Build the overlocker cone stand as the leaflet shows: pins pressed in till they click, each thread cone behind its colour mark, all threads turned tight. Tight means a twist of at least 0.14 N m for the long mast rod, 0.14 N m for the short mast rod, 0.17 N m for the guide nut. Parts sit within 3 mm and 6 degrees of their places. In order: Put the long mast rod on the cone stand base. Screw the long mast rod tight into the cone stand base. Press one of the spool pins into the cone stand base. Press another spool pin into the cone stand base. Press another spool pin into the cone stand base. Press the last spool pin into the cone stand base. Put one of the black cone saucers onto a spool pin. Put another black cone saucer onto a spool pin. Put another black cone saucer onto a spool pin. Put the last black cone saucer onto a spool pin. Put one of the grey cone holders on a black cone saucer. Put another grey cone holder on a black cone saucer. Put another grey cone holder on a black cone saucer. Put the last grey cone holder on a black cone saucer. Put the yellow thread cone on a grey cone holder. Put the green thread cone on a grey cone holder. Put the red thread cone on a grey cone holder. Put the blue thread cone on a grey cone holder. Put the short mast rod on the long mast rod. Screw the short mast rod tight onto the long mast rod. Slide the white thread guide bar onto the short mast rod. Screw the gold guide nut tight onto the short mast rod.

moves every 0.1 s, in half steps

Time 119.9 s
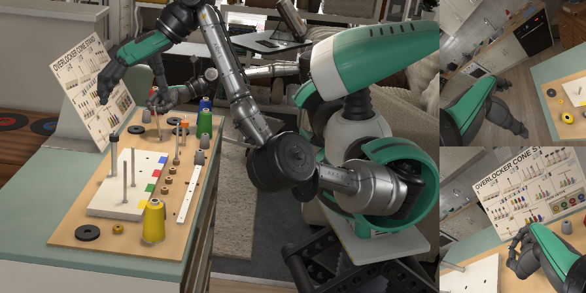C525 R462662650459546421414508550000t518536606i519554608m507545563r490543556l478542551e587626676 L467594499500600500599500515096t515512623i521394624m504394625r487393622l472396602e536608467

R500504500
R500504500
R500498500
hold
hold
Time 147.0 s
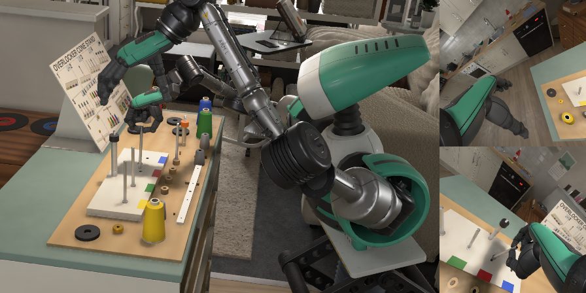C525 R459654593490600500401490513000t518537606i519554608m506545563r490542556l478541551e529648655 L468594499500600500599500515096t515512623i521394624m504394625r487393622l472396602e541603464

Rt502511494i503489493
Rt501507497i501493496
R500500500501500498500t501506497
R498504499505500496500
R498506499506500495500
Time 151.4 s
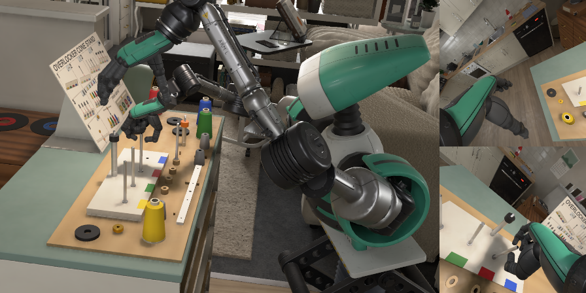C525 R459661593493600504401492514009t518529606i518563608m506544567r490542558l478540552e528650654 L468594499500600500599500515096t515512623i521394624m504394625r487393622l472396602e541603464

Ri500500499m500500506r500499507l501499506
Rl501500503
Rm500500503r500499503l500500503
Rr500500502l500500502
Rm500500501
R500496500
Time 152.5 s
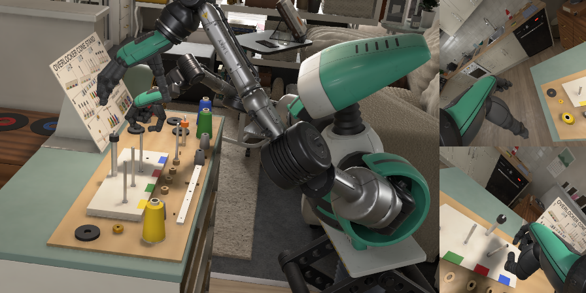C525 R462653597493600504402492518008t518530606i518563607m506544574r490540566l479539560e530646656 L467594499500600500599500515096t515512623i521394624m504394625r487393622l472396602e541602464

R568494572496520499500
R572500577497522500500
R569504575498522499500
R558510559498518499500
R544512544498514499500
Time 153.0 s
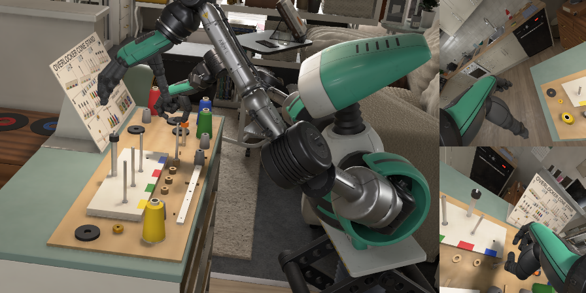C525 R479654615493600502407492535008t518530606i518563607m506544574r490540566l479539560e550643669 L468594499500600500599500515096t515512623i521394624m504394625r487393622l472396602e541603464

R525510524500508497500
hold
hold
R498498499500500500500
R500500500
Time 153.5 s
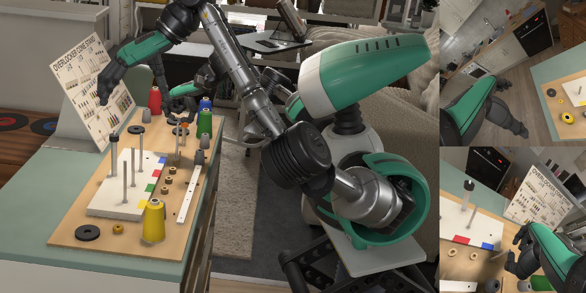C525 R482655617494600502408493539008t518530606i518563607m506544574r490540566l479539560e554641671 L467594499500600500599500515096t515512623i521394624m504394625r487393622l472396602e541603464

R502514501
R500528500
R500532500
R500530500
R500518500
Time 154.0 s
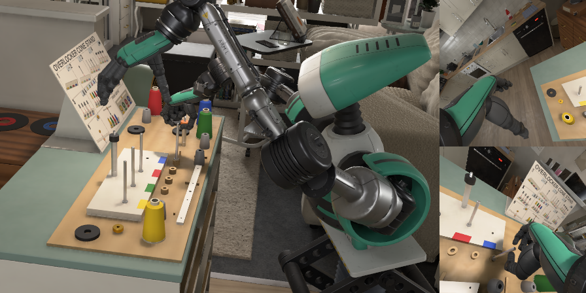C525 R482661618493600502408493539008t518530606i518563607m506544574r490540566l479539560e557641672 L468594499500600500599500515096t515512623i521394624m504394625r487393622l472396602e541603464

hold
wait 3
Rt500505500i500495500
hold
hold
Ri501495500
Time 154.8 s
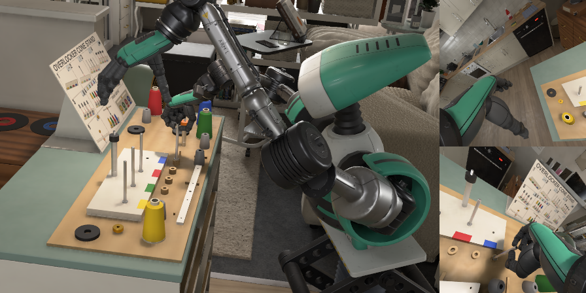C525 R482662618493600502408493539002t518534606i518559608m506544574r490540566l479539560e558641672 L468594499500600500599500515096t515512623i521394624m504394625r487393622l472396602e541603464

Rt500501500
Rt500502500i501495500
Rt500499500i500498500
Rt500504497i500495497m500500499r500500499l500500499
Rt501510494i502491494m500500497r500500497l500500497
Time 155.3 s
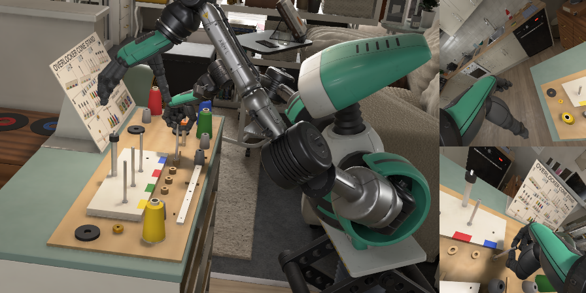C525 R482662618493600502408493539000t518536606i519554607m506544573r490540566l479539559e558641672 L468594499500600500599500515096t515512623i521394624m504394625r487393622l472396602e541603464

Rt502515491i503487491
R500486500m500500497r500500497l501500497
R500458500t502515492i502486491m500500497r500500497l501501497
R485446496m500500497r500500497
R462454491500496500500t502513493i503487492m500500497r500500497l500500498
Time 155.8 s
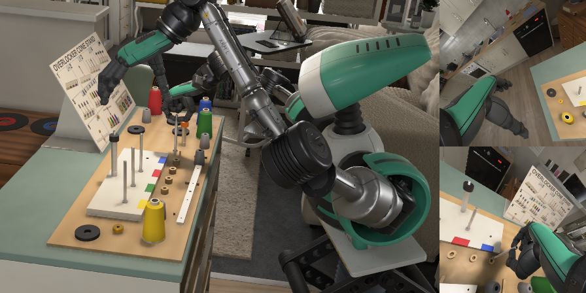C525 R480654617493600502408493538000t518536606i519554608m506544568r490540561l479540555e554642671 L468594499499600500599500515096t515512623i521394624m504394625r487393622l472396602e541603464

R435474486500492503500t501508496i502492495m500500497r500500497l500500498
R419492484500490503500t500506497i501493496m500500497l500500498e442514471
R424506485500490503500t500507497i501493496m500500497r500501497l500501498e454510475
R438514488500492503500t501509496i501491495m500500497
R460512493t501510495i502490494m500501498l500501499
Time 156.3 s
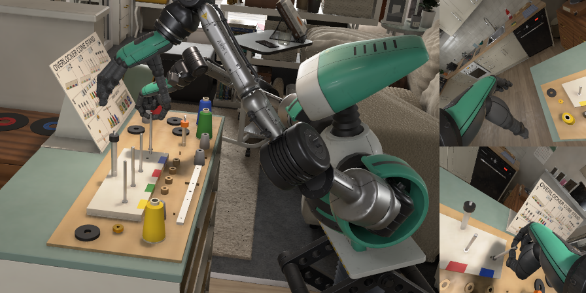C525 R462654614492600502405492531000t518536606i519554608m506544564r490541557l479540552e540646664 L467594499500600500599500515096t515512623i521394624m504394625r487393622l472396602e541603464

R485506496t502512493i503488492r499501499l500501499
R498500499500500503500m500501499
Rt502514493i502487492r499501499
Rr500502499l500501500
R500502500t501509496i502491495m500500499l500501499
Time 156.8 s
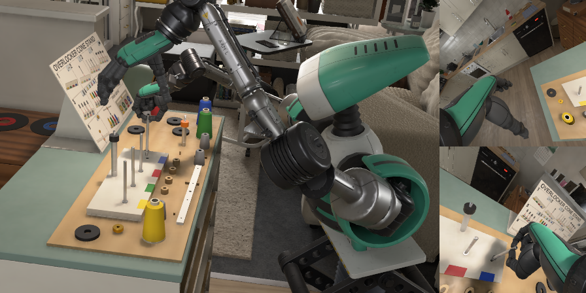C525 R461654613491600502405491531000t518536606i519554608m506545562r490543556l478542551e539646663 L468594499500600500599500515096t515512623i521394624m504394625r487393622l472396602e541603464

R502506501503500500500t500507496i501492495
R502508501
Rt501507496i501492495
hold
hold
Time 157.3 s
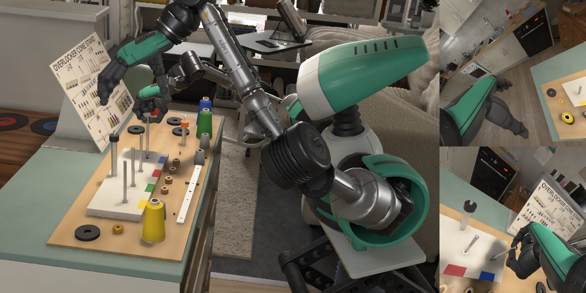C525 R461656614491600503405491531000t518536606i519554608m506545562r490543556l478542550e539646664 L468594499500600500599500515096t515512623i521394624m504394625r487393622l472396602e541603464

R502502501
R502506501
R500512500t501508496m500500501l500500501
R500516500i502491495
R500518500t501509496
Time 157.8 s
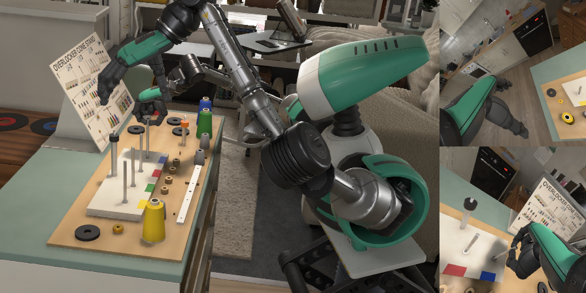C525 R461658614491600503405491531000t518536606i519554608m506545562r490543556l478542551e540647664 L468594499500600500599500515096t515512623i521394624m504394625r487393622l472396602e541603464

R501522498t501510495i502490494
R501524498t501511495i501489493
R500526500t502512494i502488492
R500530500t502514493i502486491
R500534500t503515492i503485490
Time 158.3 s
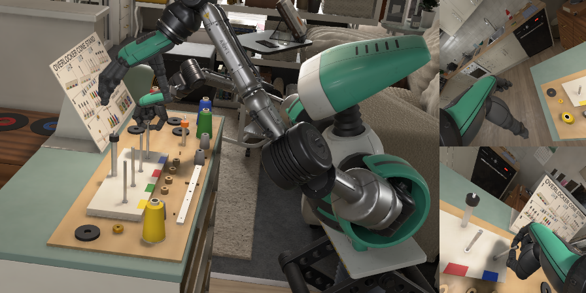C525 R461661614490599503405490531000t517536605i519554607m506545563r490543556l478542551e541648665 L468594499499600500599500515096t515512623i521394624m504394625r487393622l472396602e541603464

hold
R499524502t502515492i503485491
R499512502
R499500502
R497498500
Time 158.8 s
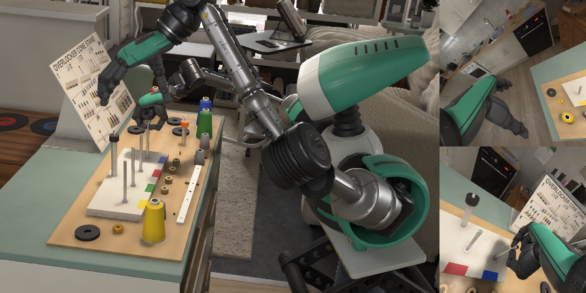C525 R461661614491600503405491531000t517536606i519554608m506545563r490543556l478542551e541648665 L468594499500600500599500515096t515512623i521394624m504394625r487393622l472396602e541603464

hold
hold
Rt502514493i503487492
Rt502511494i502490494
Rt502508500i501494502
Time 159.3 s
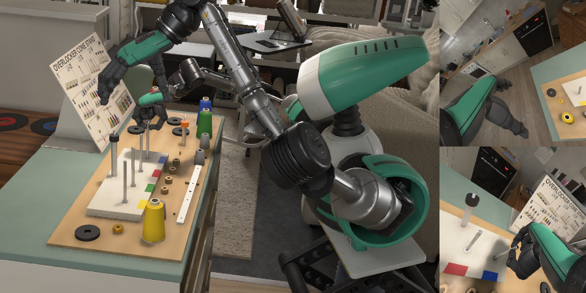C525 R461661614491600503405491531000t517536606i519554608m506545563r490543556l478542551e541648665 L468594499500600500599500515096t515512623i521394624m504394625r487393622l472396602e541603464

Rt502494513i497512515m500499503r500499501l501499500
Rt495471519i495537518m500497505r500498504l501499501
Rt497458515i496546511m500499510r500498507l501498505
Rt499464505i500537500m500500509r500498508l501497506
Rt501480499l501498506
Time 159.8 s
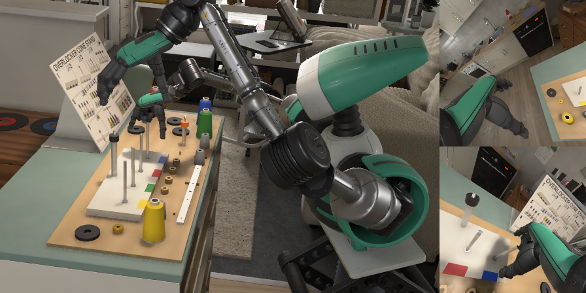C525 R461661614491600503405491531061t516496625i515601625m507543573r490541564l479539556e541648665 L468594499500600500599500515096t515512623i521394624m504394625r487393622l472396602e541603464

Rt500489498i501506498r500499503
Rr500500502
Rl500500501
Rl500500501
hold
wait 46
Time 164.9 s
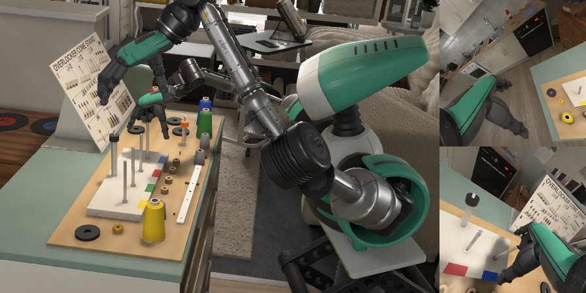C525 R461661614491600503405491531070t515488623i515603625m506544574r490540566l479539559e541648665 L468594499500600500599500515096t515512623i521394624m504394625r487393622l472396602e541603464

R500468500t500505501i500499500
R499438504t500511502i500493501
R493442525496506502500t500516501i500489500
R488470552489514504500
R482506579485520506500t500503499i500496498
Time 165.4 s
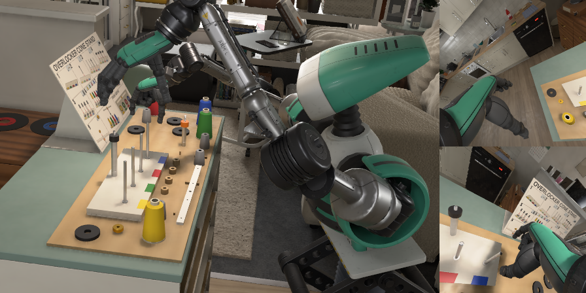C525 R459651621489599499408491537047t515504624i515590626m506544574r490540566l479539559e540646664 L468594499500600500599500515096t515512623i521394624m504394625r487393622l472396602e541603464

R477530596484522508500t500502500e563488536
R475542602484522508500i500498500e567484534
R477542603482522507500e562486527
R477544603482522507500e553486520
R475546602484522508500e543488516
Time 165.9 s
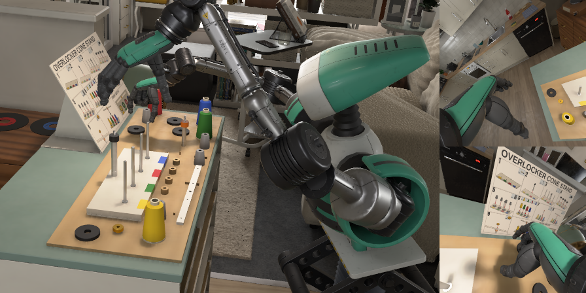C525 R453663647483598487417493556046t515505625i516588625m506544574r490540566l479539559e556643672 L468594499500600500599500515096t515512623i521394624m504394625r487393622l472396602e541603464

R475546602484524508500e534488511
R478546599484524508500
R479546590484524508500
R483548575485522506500
R489546554488516506500
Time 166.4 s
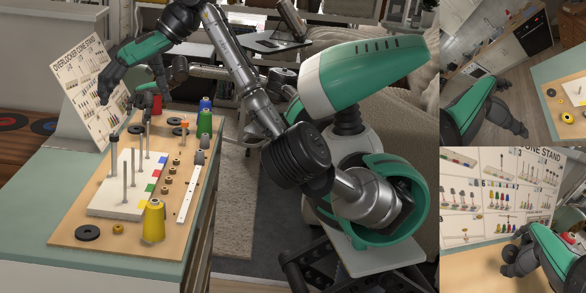C525 R447674669473594477430498572046t515505625i516588625m506544574r490540566l479539559e562641674 L468594499500600500599500515096t515512623i521394624m504394625r487393622l472396602e541603464

R493544535492512504500
R497528518
hold
hold
hold
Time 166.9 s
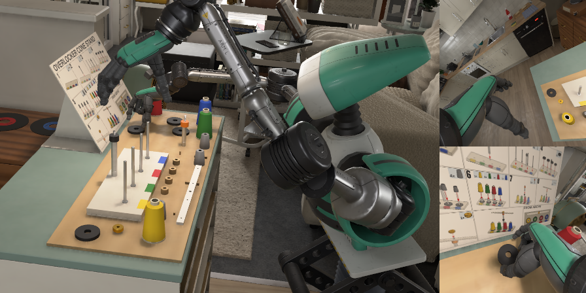C525 R446679673471593476433499574046t515505625i516588625m506544574r490540566l479539559e562641674 L468594499500600500599500515096t515512623i521394624m504394625r487393622l472396602e541603464

hold
R501512498
R501526498
R500530500
R500524500499500502500
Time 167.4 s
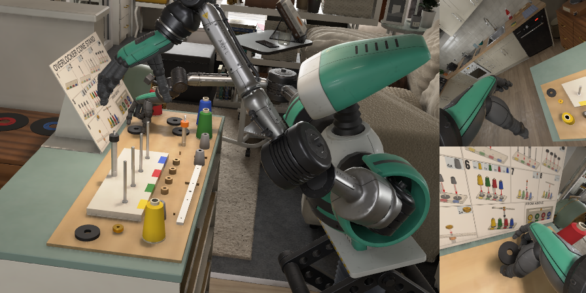C525 R446684673471593476433498574046t515505625i516588625m506544574r490540566l479539559e562642674 L468594499500600500599500515096t515512623i521394624m504394625r487393622l472396602e541603464

hold
R503504500
Rt499500500
hold
Rt499501500i500497500
Rt499504500i500494500
hold
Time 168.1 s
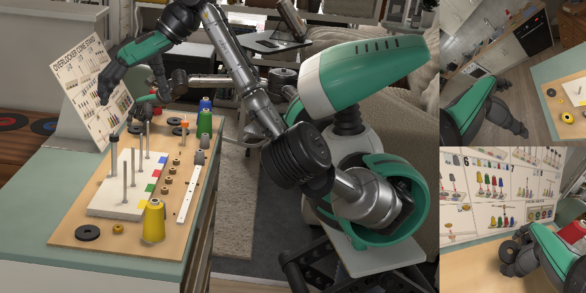C525 R446685672471592475433499574043t516506625i516585625m506544574r490540566l479539559e563642674 L468594499500600500599500515096t515512623i521394624m504394625r487393622l472396602e541603464

Ri500495500
Ri499495500
Rt499504500i499495500
Ri500495500
Ri500495500
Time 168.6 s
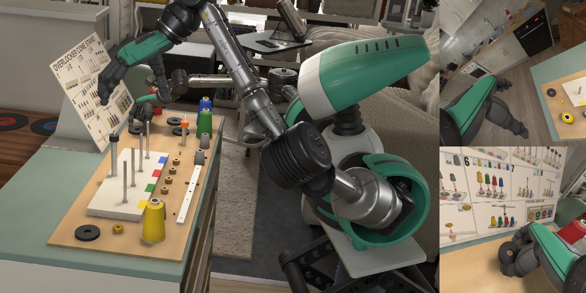C525 R446685672471592475433499574039t516507625i515578625m506544574r490540566l479539559e563642674 L468594499500600500599500515096t515512623i521394624m504394625r487393622l472396602e541603464

Rt499500500i501500500
Rt499504500i500496500r500500499
Rt500509500i501492499m500500497r500500497l500501498
Rt500513499i501489498l501500497
R500496500m500500497r500500497l501500497
R498470499t500514499i501489498m500500497r500500497l501501497
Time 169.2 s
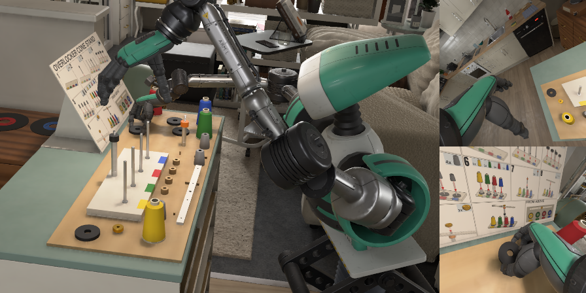C525 R446685672471592475433499574036t516509624i515576625m507544571r490540563l479539556e563642674 L468594499500600500599500515096t515512623i521394624m504394625r487393622l472396602e541603464

R498438496502498501500m500500497r500500497l501500498
R500418487500496500500m500500497r500500497l500500498
R501414476500496500500m500500497r500500497l500500498
R503418460500496500500
R504424445m500500497r500501497l500501498
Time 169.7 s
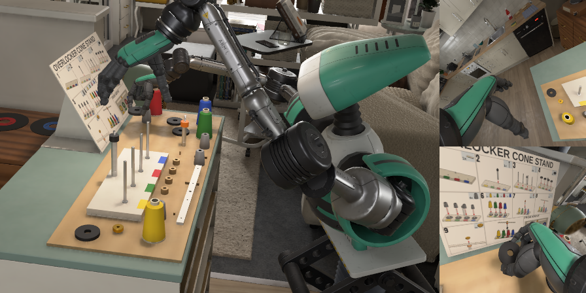C525 R447664666471592475431498572035t516509624i515576625m507544566r490540559l479540553e561641673 L468594499500600500599500515096t515512623i521394624m504394625r487393622l472396602e541603464

R506434426500496500500
R505442411m500500497
R506452399500496500500
R507462395500496500500m500501498r499501499l500501499
R508470393501494498500
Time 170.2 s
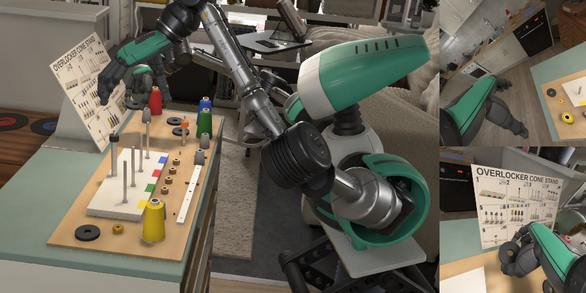C525 R448651641472592474429498570036t516509624i515576625m507544563r490542557l478541551e552643670 L468594499500600500599500515096t515512623i521394624m504394625r487393622l472396602e541603464

R508472393
R507474392498496499500t501512500r500502499
R507474392498496499500
R507474392500496500500
R508474393500496500500e438496453
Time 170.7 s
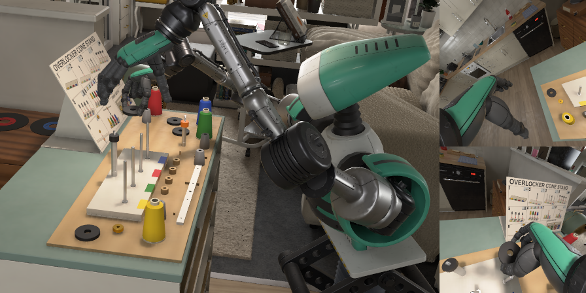C525 R450645613473592473427498568036t516509625i515576625m507545562r490543556l478541551e536646661 L468594499500600500599500515096t515512623i521394624m504394625r487393622l472396602e541603464

R508474393500496500500e440490447
R508472393500496500500e439488438
R508472390500496500500e441486432
R508476390500496500500e447476434
R507476392500496500500e458454440
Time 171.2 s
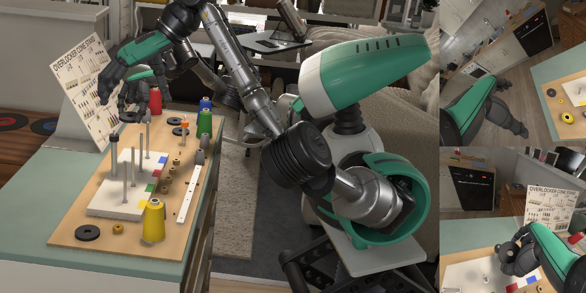C525 R452638585474592472425498566036t516509625i515576625m507545562r490543556l478541551e520642645 L468594499500600500599500515096t515512623i521394624m504394625r487393622l472396602e541602464

R508478393498496499500e467440445
R510482392498496499500e474434445
R510492392500496500500e476446439
R508516398500494500500e476476439
R508540410499494502500e480504447
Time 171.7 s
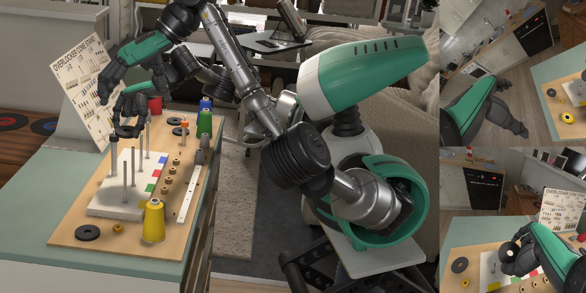C525 R454638557475593472422498563036t516509625i515576625m507545562r490543556l478541551e513629629 L468594499500600500599500515096t515512623i521394624m504394625r487393622l472396602e541603464

R505558441e487522470
R503554472499498502500
R503540492
R500514500498498499500
hold
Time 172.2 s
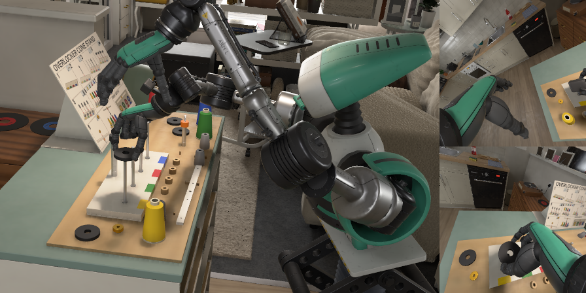C525 R454647551476592470421499561036t516509625i515576625m507545562r490543556l478541551e511634626 L467594499500600500599500515096t515512623i521394624m504394625r487393622l472396602e541602464

R500498500
hold
hold
R500514500496500505500
R499528502492500507500
